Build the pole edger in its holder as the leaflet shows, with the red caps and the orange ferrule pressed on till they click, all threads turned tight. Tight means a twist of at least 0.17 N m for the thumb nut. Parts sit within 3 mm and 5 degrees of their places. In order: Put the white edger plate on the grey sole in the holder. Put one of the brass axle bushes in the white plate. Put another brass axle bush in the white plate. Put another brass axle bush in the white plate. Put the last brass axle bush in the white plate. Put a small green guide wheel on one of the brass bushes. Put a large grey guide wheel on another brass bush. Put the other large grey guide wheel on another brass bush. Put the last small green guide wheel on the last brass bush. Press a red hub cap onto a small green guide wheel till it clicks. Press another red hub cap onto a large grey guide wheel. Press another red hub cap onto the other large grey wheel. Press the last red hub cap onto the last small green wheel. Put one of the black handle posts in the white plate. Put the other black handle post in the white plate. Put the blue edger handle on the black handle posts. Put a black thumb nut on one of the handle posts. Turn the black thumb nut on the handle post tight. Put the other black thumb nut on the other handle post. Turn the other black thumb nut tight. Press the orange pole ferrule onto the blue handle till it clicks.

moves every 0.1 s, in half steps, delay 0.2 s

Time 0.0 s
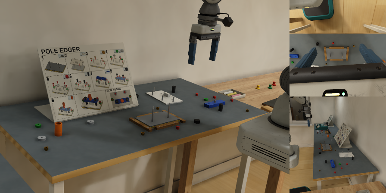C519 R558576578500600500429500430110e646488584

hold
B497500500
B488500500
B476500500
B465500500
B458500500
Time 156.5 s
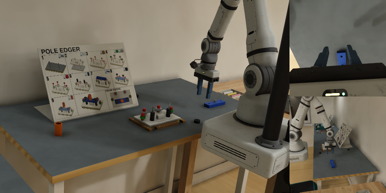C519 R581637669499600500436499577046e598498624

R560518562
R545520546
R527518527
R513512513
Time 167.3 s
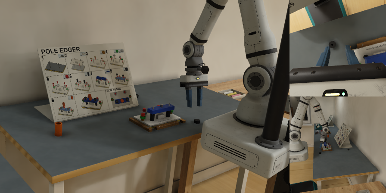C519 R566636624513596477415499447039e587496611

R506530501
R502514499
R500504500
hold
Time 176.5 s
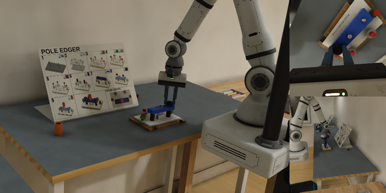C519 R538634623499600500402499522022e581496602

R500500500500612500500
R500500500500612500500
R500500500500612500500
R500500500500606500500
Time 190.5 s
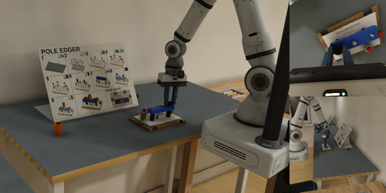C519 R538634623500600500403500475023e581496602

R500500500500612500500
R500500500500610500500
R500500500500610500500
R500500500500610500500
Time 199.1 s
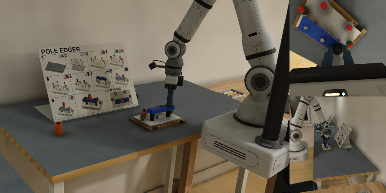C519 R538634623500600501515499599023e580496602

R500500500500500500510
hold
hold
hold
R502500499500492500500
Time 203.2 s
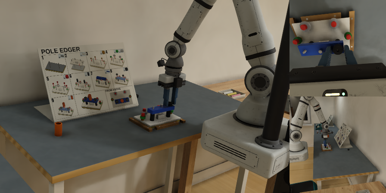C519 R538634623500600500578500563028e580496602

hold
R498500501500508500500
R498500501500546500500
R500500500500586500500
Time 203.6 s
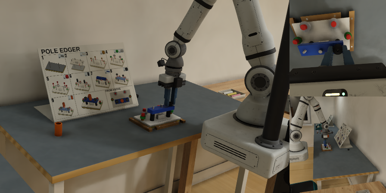C519 R538634623500600500578500563023e580496602

R500500500500608500500
R500500500500614500500
R500500500500614500500
R500500500500614500500
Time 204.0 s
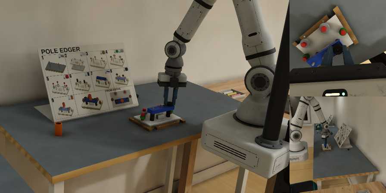C519 R538634623500600500600500507023e580496602

R501500502500614500500
R503500500500614500500
R502500499500614500500
R500500500500614500500
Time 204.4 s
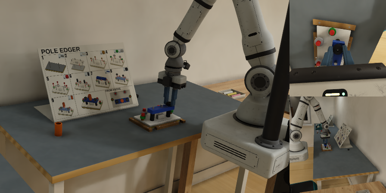C519 R538634623500600500573500432023e580496602

R500500500500614500500
R500500500500614500500
R500500500500614500500
R500500500500612500500
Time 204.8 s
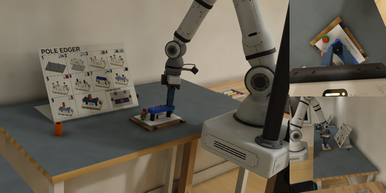C519 R538634623500600500500500400023e580496602

R499500498500612500500
R499500498500614500500
R500500500500614500500
R500500500500614500500
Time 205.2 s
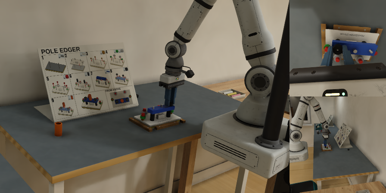C519 R538634623499600500427500431023e580496602

R500500500500614500500
R500500500500614500500
R499500498500614500500
R499500498500610500500
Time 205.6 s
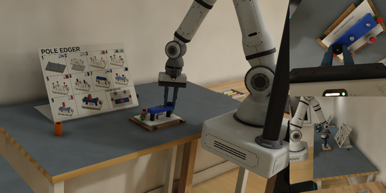C519 R538635623499600500400499506023e580496602

R499500498500594500500
R499500498500574500500
R500500500500556500500
R501500502500540500500
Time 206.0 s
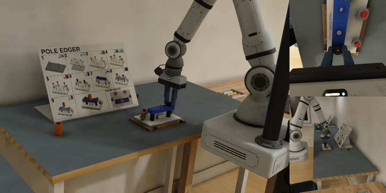C519 R538635623500600500429499571022e580496602

R500500500500522500500
R500500500
hold
hold
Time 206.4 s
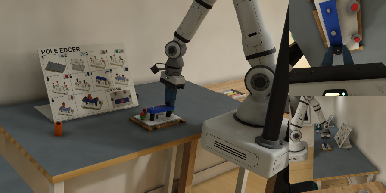C519 R538635623500600500448499585022e580496602

R500500500500516500500
R500500500500530500500
R500500500500530500500
R500500500500520500500
R500500500500512500500
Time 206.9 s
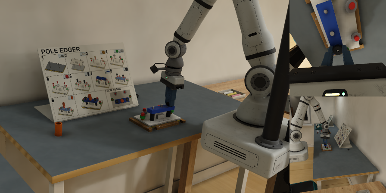C519 R538635623500600500456499590022e580496602

hold
hold
R500500500500502500511
hold
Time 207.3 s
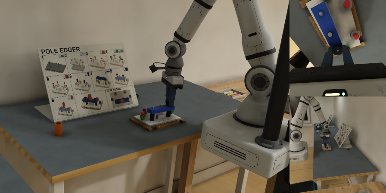C519 R538635623500600500465499594022e580496602

hold
hold
R500498500
R500488500
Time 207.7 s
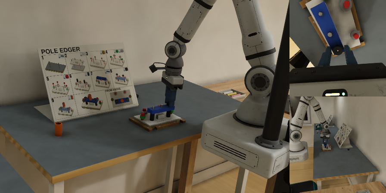C519 R538635623500600500465499594033e580496602

R500476503500496500500
R494466512500484500500
R488466523500468500506
R479476538500448500500
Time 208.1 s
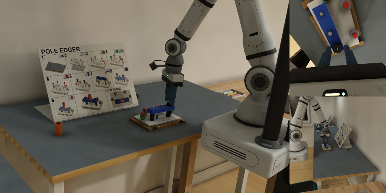C519 R538631624500600500463499593033e582495601

R475490549500434500500
R470500555500426500500
R468504556500422500500
R471506557500420500500
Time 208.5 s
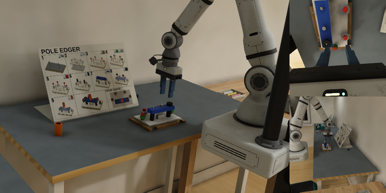C519 R533627632499600500430499572039e583495603

R470506558500420500500
R470504558500420500500
R470504558503420500500
R471504557501420502500
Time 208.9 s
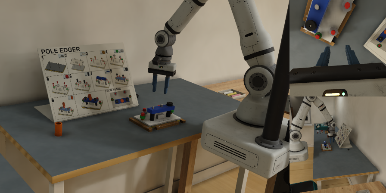C519 R527628644500600500403500523039e578499610

R471504557500420500500
R470504558500422500500
R468506556500422500500
R470506555501420502500
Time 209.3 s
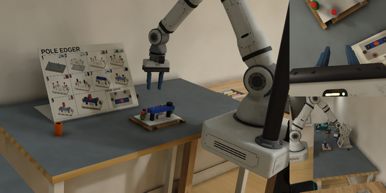C519 R521629656500600500406500466039e573504617

R471504557501420502500
R470504558501420502500
R470504558502420499500
R468504556502420499500
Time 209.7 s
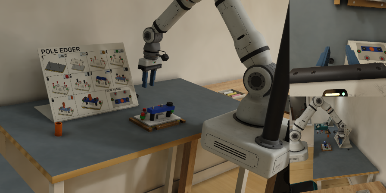C519 R514630668499600500439500420039e568509623

R468504556500422500500
R471504557500422500500
R471508557501422502500
R473516550501428502500
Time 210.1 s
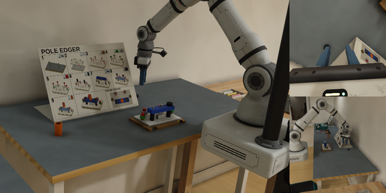C519 R508631680500600500492500400039e564516630

R478528543500440500500
R485546530500458500500
R491558518501476502500
R497552505501490502500
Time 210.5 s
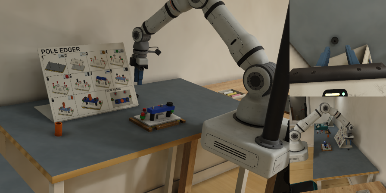C519 R503635690500600500539500408039e559524637

R498534501
R500516500
hold
hold
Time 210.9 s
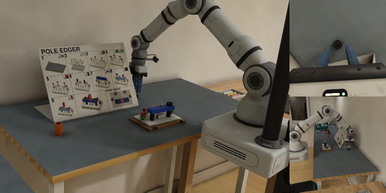C519 R502645691500600500546500411039e556530641

hold
R500512497
R500526497
R502532499
R500526500
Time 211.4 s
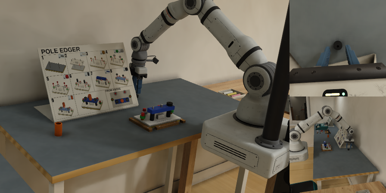C519 R502647691500600500545501411039e556531641

R500516500
R500510500
hold
hold
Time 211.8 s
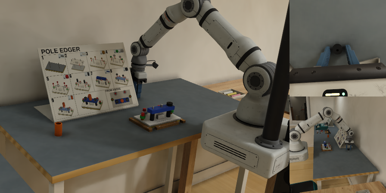C519 R502651691500600500545500411039e554534642

R500498500500500500461
hold
R500500500
hold
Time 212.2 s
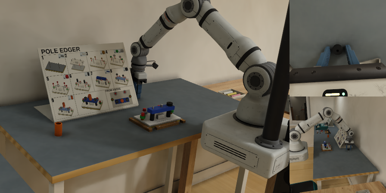C519 R502652691500600500545500411038e554534642

hold
hold
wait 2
R500486500
R500468500
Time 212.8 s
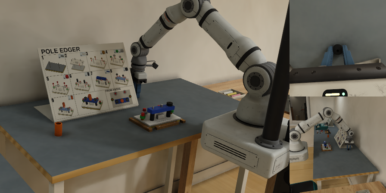C519 R502652691500600500545500411024e554534642

R500440500
R502418499
R500400500
R500394497
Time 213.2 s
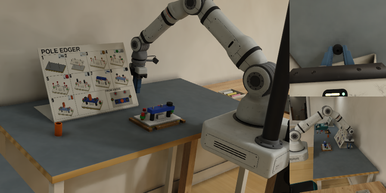C519 R502643691499600500545501411024e556531641

R503402487
R507420471500498500500
R514450445500496500500
R518478421499494498500
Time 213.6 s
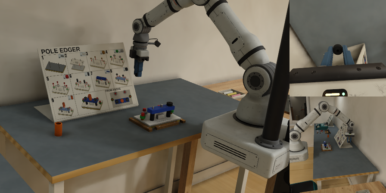C519 R502623689499600501546501411024e561521635

R522498403499494498500
R524506396500492500500
R524510393500492500500
R526510392499492498500
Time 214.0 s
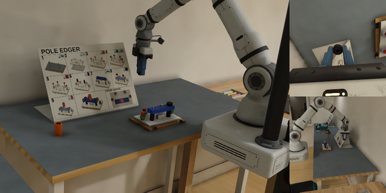C519 R506619672500600501549501413024e566511625

R526510392499492498500
R526510392500492500500
R526510392498492501500
R526510392497492500500
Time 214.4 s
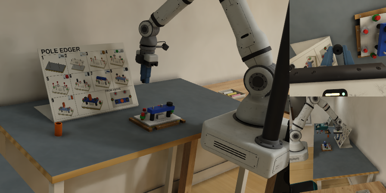C519 R512621650500600501554501416024e571504614

R524510393499492498500
R524510393500494500500
R522510400500494500500
R521508411497494500500
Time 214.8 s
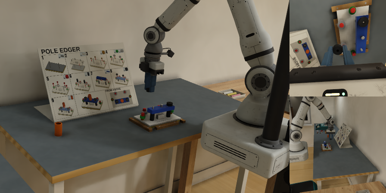C519 R517624627500600501559501419024e575499603

R515506436497494500500
R510504461
R503500482
hold
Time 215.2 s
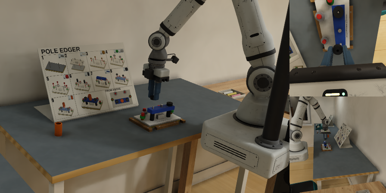C519 R520625611499600501562501422024e578496596

hold
hold
R502514499
R502528499
R502530499
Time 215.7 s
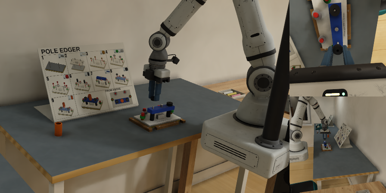C519 R521625610499600500562500422024e578496595

R500520500
R500512500
R500510500
R500510500
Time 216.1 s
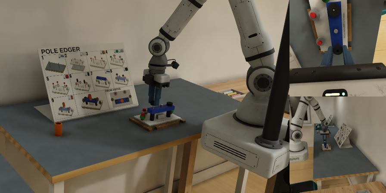C519 R521631610500600500562500422024e574498596

R500508500
R500508500
R500508500
hold
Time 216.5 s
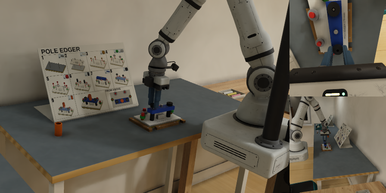C519 R521633610500600500562500422024e573499596

hold
R500502500500542500500
R500502500500584500500
R500502500500604500500
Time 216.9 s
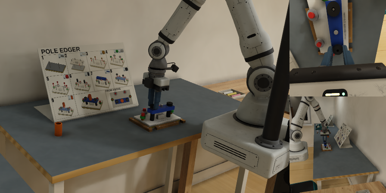C519 R521633610499600500562500422024e572499596

R500502500500604500500
R500502500500606500500
R500502500500606500500
R500502500500606500500
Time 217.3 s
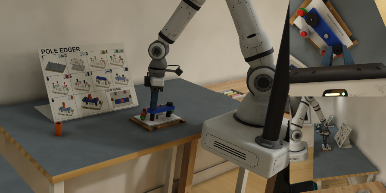C519 R521634610499600500502500400024e572499596

R500502500500606500500
R500502500500606500500
R500502500500606500500
R500502500500606500500
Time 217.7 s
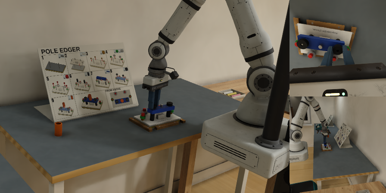C519 R521634610499600500433500426024e572499596

R500502500500602500500
R500502500500578500500
R500502500500552500500
R500502500500538500500
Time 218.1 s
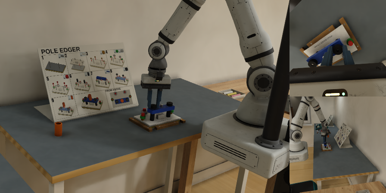C519 R521634610500600500400500491024e572499596

R500502500500536500500
R500502500500536500500
R500502500500540500500
R500502500500564500500
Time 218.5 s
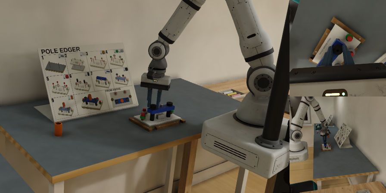C519 R521634610500600500403499523024e572499596

R500502500500588500500
R500502500500602500500
R500502500500606500500
R500502500500606500500
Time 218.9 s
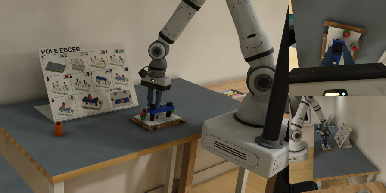C519 R521634610500600500422499562024e572499596

R500502500500600500500
R500502500500564500500
R500502500500526500500
hold
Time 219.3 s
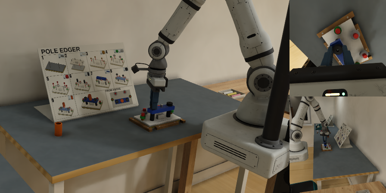C519 R521634610500600500484500599024e572499596

hold
R500500500500500500510
R500500500500492500509
R500500500500456500500
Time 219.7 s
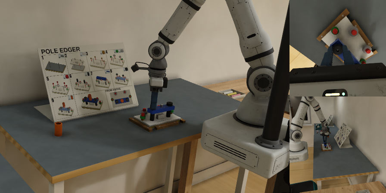C519 R521634610500600500495500600024e572499596

R500498500500416500500
R500498500500394500500
R500500500500388500500
R500500500500388500500
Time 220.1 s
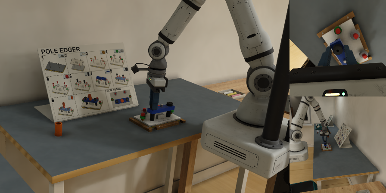C519 R521634610500600500466500594033e572499596

R500500500500388500500
R500500500500388500500
R500500500500388500500
R500500500500390500500
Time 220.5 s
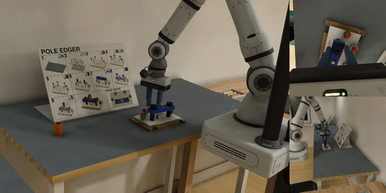C519 R521634610499600500409499541033e572499596

R500498500500390500500
R500498500500388500500
R500500500500388500500
R500500500500388500500
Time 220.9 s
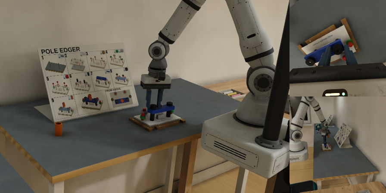C519 R521634610499600500407499463033e572499596

R500500500502388499500
R500500500502388499500
R502500499500390500500
R500500500500390500500
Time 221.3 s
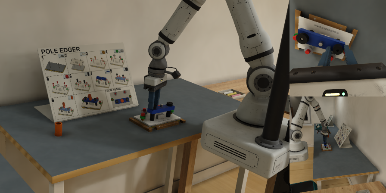C519 R521634610499600500463500407033e572499596

R500500500500388500500
R500500500500388500500
R500500500500388500500
R500498500500388500500
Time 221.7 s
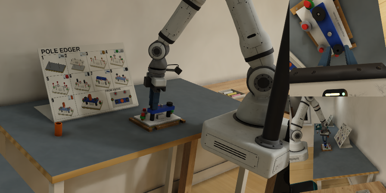C519 R521634610499600500541501409033e572499596

R500500500500388500500
R500500500500390500500
R500500500500390500500
R500498500500388500500
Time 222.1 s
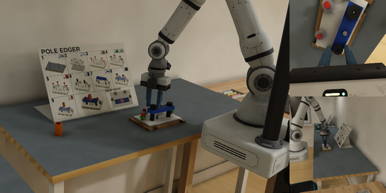C519 R521634610499600500594500466033e572499596

R500500500500388500500
R500500500501388502500
R500500500501396502500
R500498500500434500500
